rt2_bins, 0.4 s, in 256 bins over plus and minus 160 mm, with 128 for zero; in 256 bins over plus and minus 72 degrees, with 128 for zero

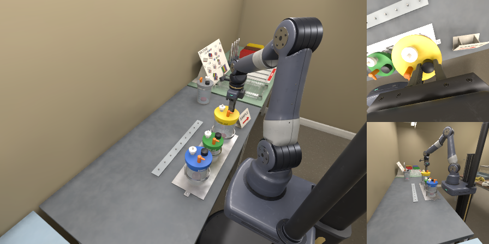R 318 -281 1061, 0 0 -100, 0 -100 0, 30. Base. Camera 114 561 1636, 39 -67 -63, -86 -52 2

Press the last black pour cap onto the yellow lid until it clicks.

0 128 128 121 128 128 128 209 128 128 128
